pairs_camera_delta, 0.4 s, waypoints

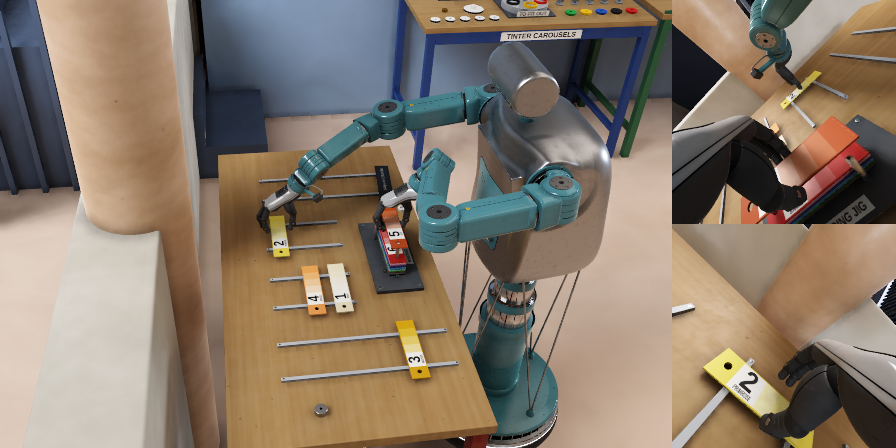R -166 9 2097, -2 79 61, -99 7 -13, 51, tips 15 14 124, 21 80 125, 4 80 126. L 156 0 1998, -2 80 60, 99 -8 14, 40, tips 15 -18 124, 21 -72 125, 4 -74 125. Base. Camera 1333, 2 -79 -61

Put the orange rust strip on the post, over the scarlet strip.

R: position x=+0 y=+0 z=+0 rotation rx=+0.1 ry=+0.0 rz=+0.1 grip=+1 thumb thumb_x=+0 thumb_y=+0 thumb_z=+0 index index_x=+0 index_y=+0 index_z=+0 middle middle_x=+0 middle_y=+0 middle_z=+0 | L: position x=-2 y=+13 z=+11 rotation rx=-0.7 ry=-0.8 rz=-0.7 grip=-15 thumb thumb_x=+1 thumb_y=-16 thumb_z=-3 index index_x=-1 index_y=+11 index_z=-2 middle middle_x=+0 middle_y=+5 middle_z=-1 | base forward=+0 left=+0 turn_left=+0.0
